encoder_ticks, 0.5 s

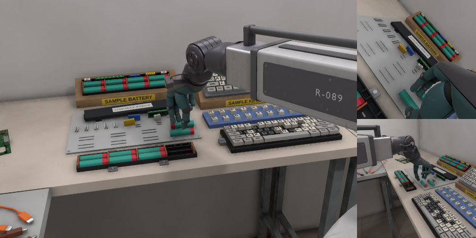R joints -9 86 55 -6 -52 12, 682 101 42, -3 1 -100, 100 0 -3, 27, tips 14 27 122, 24 68 123, 6 68 122, -9 31 79, -18 32 70. Torso joints 592. Base. Camera -117 513 494, 80 -41 -44, -47 -88 -4
1947,3030,55,1981,1461,2180,27,14,27,122,24,68,123,6,68,122,-9,31,79,-18,32,70,592,0,0,2048

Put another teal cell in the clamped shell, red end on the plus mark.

1916,3016,61,1803,1438,2474,27,15,27,122,24,68,123,6,68,122,-9,30,77,-18,32,70,592,0,0,2048
